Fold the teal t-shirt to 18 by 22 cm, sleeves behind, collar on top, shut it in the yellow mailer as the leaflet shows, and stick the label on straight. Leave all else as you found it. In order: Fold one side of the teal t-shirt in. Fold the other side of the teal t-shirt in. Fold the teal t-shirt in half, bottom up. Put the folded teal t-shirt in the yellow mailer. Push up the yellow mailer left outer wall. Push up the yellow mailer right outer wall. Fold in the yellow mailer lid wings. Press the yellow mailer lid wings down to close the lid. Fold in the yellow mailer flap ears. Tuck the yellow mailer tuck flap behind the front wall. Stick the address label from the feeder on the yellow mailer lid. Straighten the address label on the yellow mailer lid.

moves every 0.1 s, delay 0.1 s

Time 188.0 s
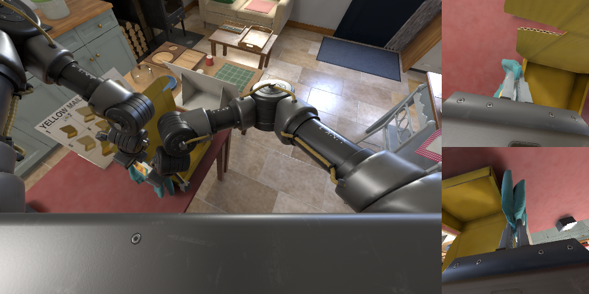C560 R443640303451586514458491410008e530574323 L417640316461592510542508590008e405535328 E500560

R500499500
hold
hold
hold
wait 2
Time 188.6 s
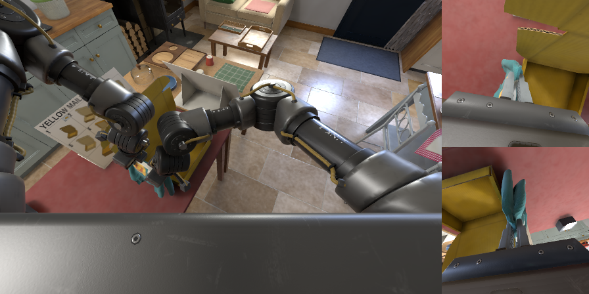C560 R442640303451586514458491410008e530574323 L417640316461592510542508590008e405535328 E500560

hold
R502501504 L502501505
R504502509 L504502509
R506503512 L505504512
R506504513 L506504513
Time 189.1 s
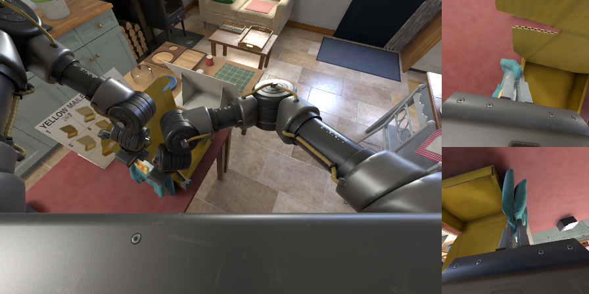C560 R444641306451586514458492410008e532575324 L418641319461592510542508590008e406536328 E500560

R506505514 L507505514
R506505514500501500500 L507506514
R507506515 L506507515
R507507516 L507507515
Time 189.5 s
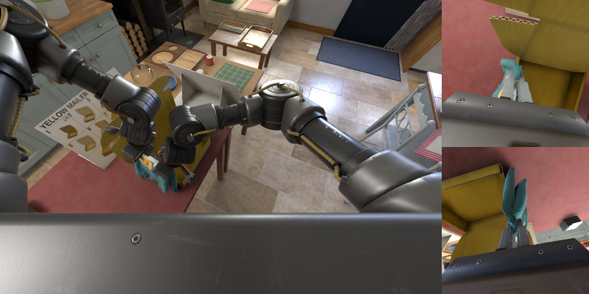C560 R446643312452586515457491410008e537576325 L421644325461592509542509590008e407537329 E500560

R508508516 L508507516
R508508517 L508508517500501500500
R509509517 L508509518
R509510518 L509510518
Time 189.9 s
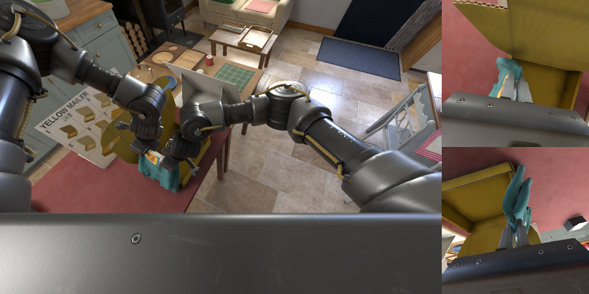C560 R449647319452586515457491410008e542578326 L424647332461592509543509590008e410540330 E500560

R509511518 L509511518
R509512519 L509512519
R510513519e511502502 L509513519
R510513519 L509514519
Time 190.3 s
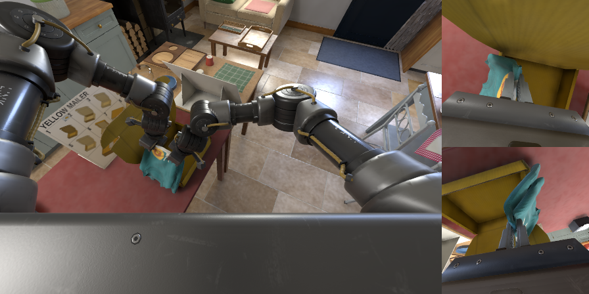C560 R453652327452586515457491410008e547580327 L428652340461592509543509590008e414544331 E500560

R509514519e507502501 L509515518e515511503
R509515518e507507499 L509515518
R508515517e505506499 L509515517e511517502
R509515516e507508498 L508515517e506522501
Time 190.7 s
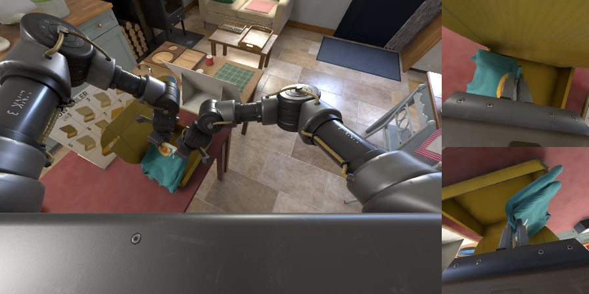C560 R456657334452586515457491410008e549580327 L431657346461592509543509590008e418547332 E500560

R508515516 L508515516500500500500e507521500
R508516515499500500500 L507516515e513518501
R507516515 L507517514e515515501
R507517514 L507517514e512519500
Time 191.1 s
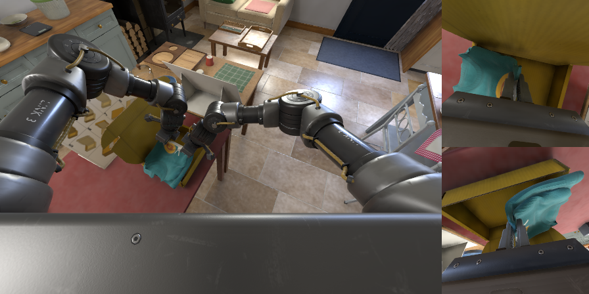C560 R460664340452587514458491410008e552583326 L434664353461592509542510590008e422556332 E500560

R507516513500500501500 L507515514500500500500e507522498
R506516512 L506516512
R506514512 L505515511
R505513510499501500500 L505513510500501501500
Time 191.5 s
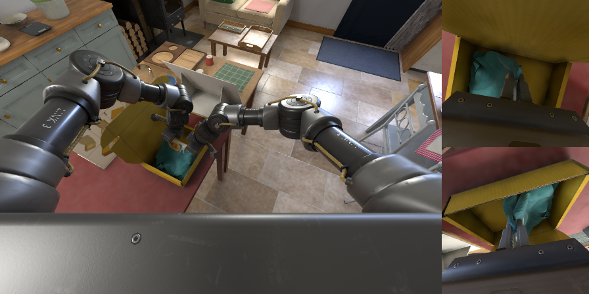C560 R462670346451586513458490410008e553586325 L437671358461592508542510590008e426564332 E500560

R504508506 L503508506
L502503502500500500500
hold
hold
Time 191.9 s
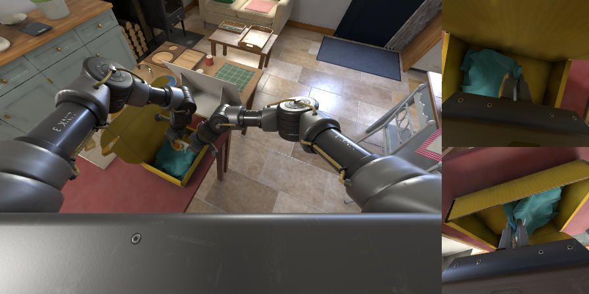C560 R463673348451586513457489410008e552588324 L437674360460591508542510590008e430567331 E500560

hold
R500500500
hold
R501500502 L501500502499500500500
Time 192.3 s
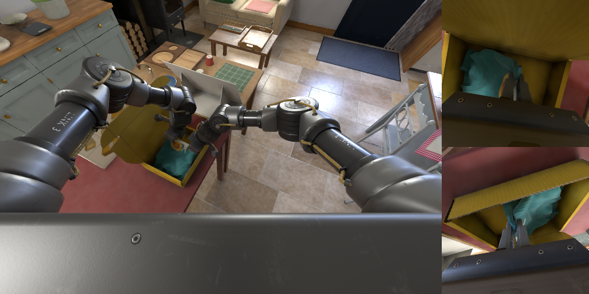C560 R463673348451586513457489410008e552588324 L437674360461592508542510590008e430567331 E500560

R502500505499499500500 L502500506498500500500
R503500509498499500500 L503500509498500500500
R503501510497500501500 L504500510497500500500
R503501508 L503500508
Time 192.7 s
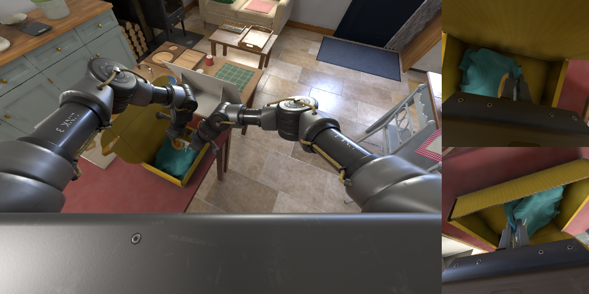C560 R464673351451587511458488410008e552588324 L438674363461592506542512590008e432568331 E500560

R501500503499500500500
hold
hold
R500500500
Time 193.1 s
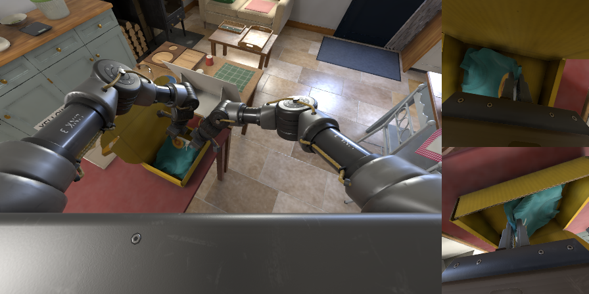C560 R464673352451587510458486410008e551587324 L439674365461592504542514590008e434569331 E500560

hold
hold
Le499503500
R500505499e500504501 L500505500e499509499
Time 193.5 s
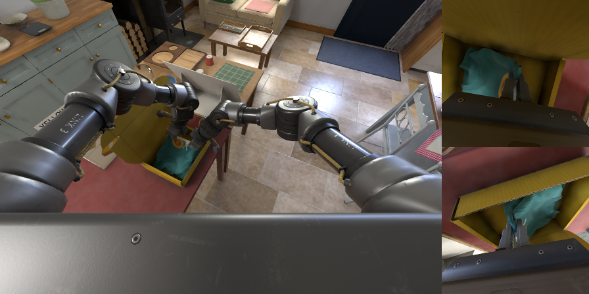C560 R464674352451587510458486410008e551587324 L439674365461592505542514590008e434569331 E500560

R500513499e500512501 L500513500e499516499
R500520500e500519500 L500520500e500520500
R500520500e501521500 L500521500e500520500
R500515500e501516500 L500515500e500515500
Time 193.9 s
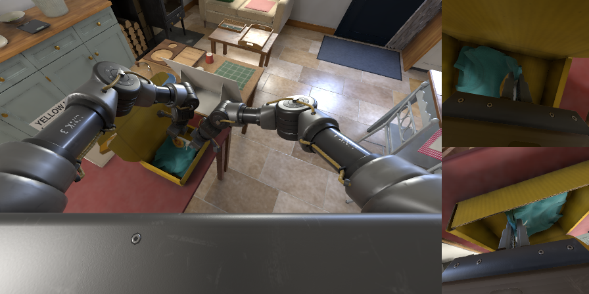C560 R464674352451587510458487410008e551586324 L439674365461592504542514590008e434569331 E500560

hold
hold
hold
L500501499
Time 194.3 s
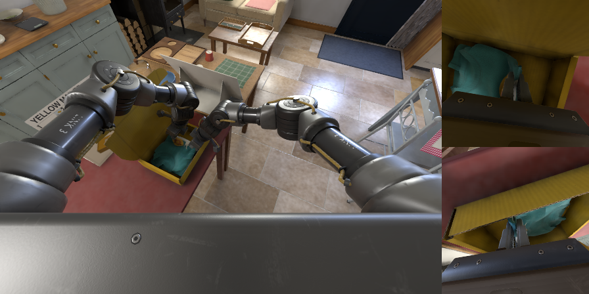C560 R464674352451587510458487410008e551587324 L439674365461592505542514590008e434569331 E500560

hold
hold
L500500500
hold
hold
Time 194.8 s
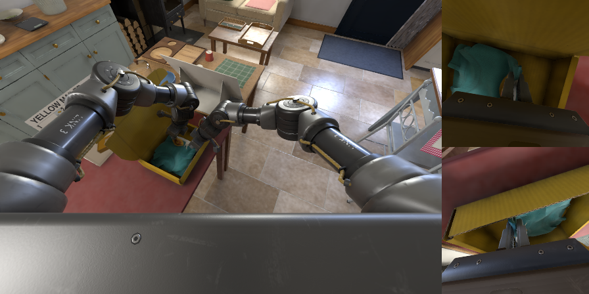C560 R464674352451587510458486410008e551587324 L439674365461592504542514590008e434570331 E500560

hold
hold
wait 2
R501502502499500500500 L501502502499500500500
R502504504498500501500 L502504504498500501500
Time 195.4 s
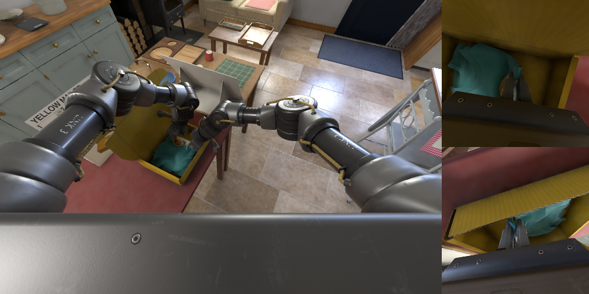C560 R464674352451587510458486410008e551587324 L439674365461592504542514590008e435570331 E500560

R503505506498500501500 L503505506498500501500
R504506507498500500500 L503506507498500501500
R503506508498500500500 L503506507498500501500
R503506507497500500500 L502507507498500501500
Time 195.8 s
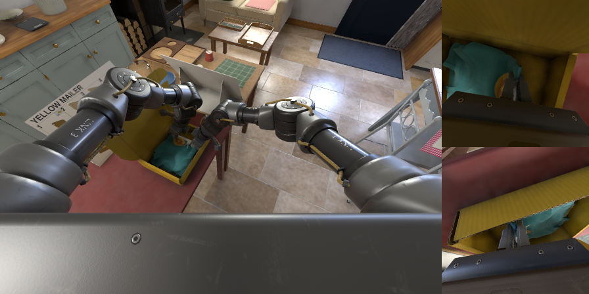C560 R465676355450587507458483411008e549588323 L440677368459591501542518589007e441574329 E500560

R503506507 L502506507498500501500
R503506507498500501500 L503506507
R503505507498500501500 L503506506499500501500
R503505506498500500500 L502505506499501501500
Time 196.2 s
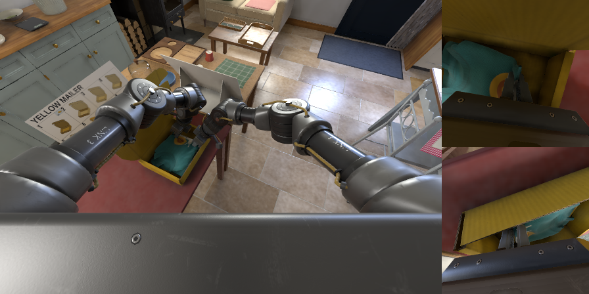C560 R467679358449586504458480411008e546589322 L441679371459591499541520589008e450580327 E500560

L502502503499501501500
hold
hold
hold
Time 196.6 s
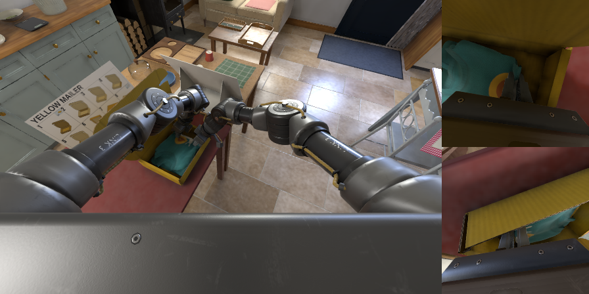C560 R467679359450586503459479411008e544589322 L442679371458591498542521588008e454583325 E500560

L500500501
R501500501
R501501501
hold
hold
